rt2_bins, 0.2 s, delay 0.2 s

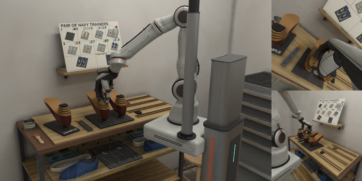R 520 144 166, 1 -1 -100, 98 -22 1, 44, tips 21 34 176, 34 99 178, 9 99 178, -14 57 94, -30 55 84. Base. Camera -713 1256 717, 63 -72 -29, -75 -66 0

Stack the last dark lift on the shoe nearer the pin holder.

0 129 110 137 127 128 141 173 128 128 128 128 128 128 128 128 128 128 128 128 128 128 128 128 128 128
